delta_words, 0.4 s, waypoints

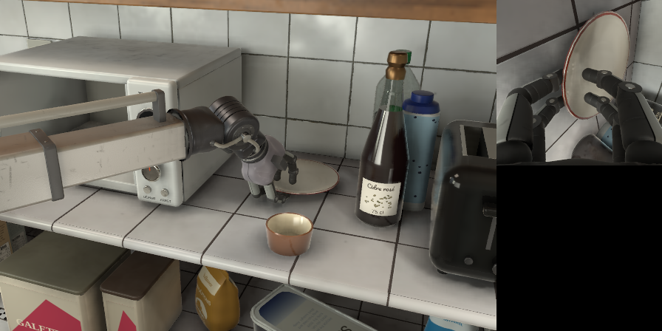R 71 452 924, 39 73 56, 42 -68 60, 16, tips 18 -20 147, 18 12 147, -18 14 147, -18 -19 147. Camera 478, 0 41 91, 100 -1 0

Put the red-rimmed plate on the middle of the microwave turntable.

R right 0 tipaway 0 close 7t500501500i500494500m500493500r500500500
